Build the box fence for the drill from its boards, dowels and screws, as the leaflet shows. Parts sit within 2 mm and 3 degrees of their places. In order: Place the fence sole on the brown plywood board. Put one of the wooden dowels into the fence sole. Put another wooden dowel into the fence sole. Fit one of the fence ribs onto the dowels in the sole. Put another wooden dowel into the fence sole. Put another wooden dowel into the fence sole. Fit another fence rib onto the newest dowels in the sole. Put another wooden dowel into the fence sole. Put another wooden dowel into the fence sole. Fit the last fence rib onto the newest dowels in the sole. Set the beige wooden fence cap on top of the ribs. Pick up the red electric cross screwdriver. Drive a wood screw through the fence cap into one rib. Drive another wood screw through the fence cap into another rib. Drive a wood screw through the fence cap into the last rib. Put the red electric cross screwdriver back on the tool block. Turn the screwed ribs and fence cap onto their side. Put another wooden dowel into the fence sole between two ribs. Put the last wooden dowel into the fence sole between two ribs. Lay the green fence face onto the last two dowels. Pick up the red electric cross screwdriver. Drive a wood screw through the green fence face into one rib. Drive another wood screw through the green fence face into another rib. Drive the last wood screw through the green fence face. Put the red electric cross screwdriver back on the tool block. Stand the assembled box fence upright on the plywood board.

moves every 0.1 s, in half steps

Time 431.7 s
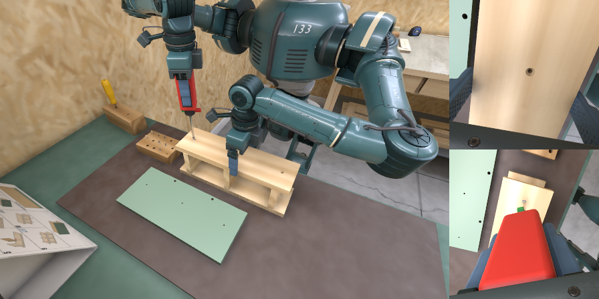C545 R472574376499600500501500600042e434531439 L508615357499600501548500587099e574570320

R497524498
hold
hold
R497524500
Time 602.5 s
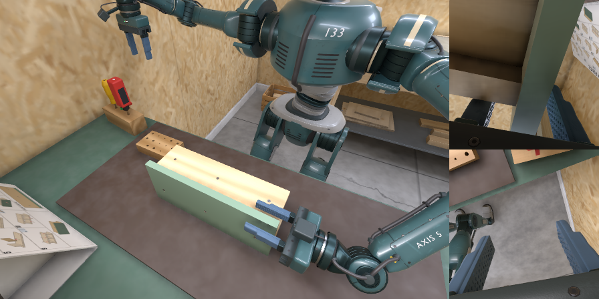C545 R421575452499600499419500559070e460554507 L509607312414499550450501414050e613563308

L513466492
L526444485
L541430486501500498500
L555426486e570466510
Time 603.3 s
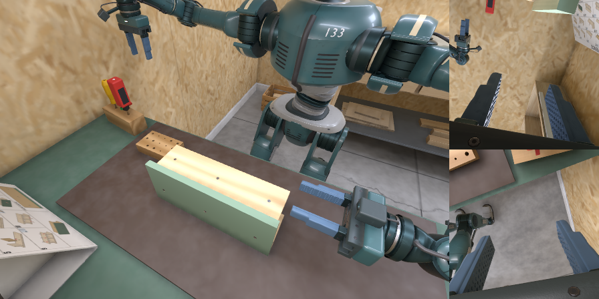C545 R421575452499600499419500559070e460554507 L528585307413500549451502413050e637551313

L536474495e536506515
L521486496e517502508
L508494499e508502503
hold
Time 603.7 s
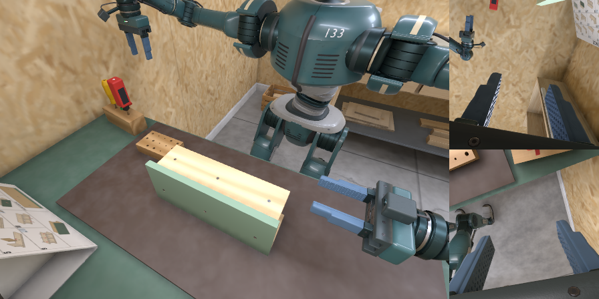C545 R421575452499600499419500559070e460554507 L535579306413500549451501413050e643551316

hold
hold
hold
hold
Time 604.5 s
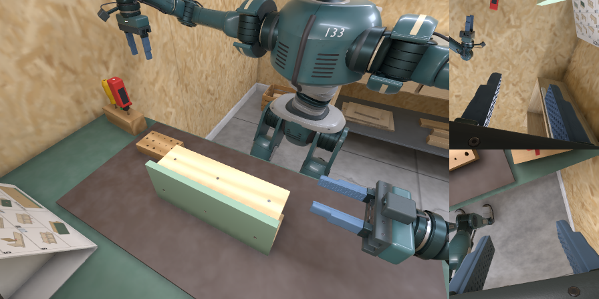C545 R421575452499600499419500559070e460554507 L535580306413500549451501413050e643552316

done
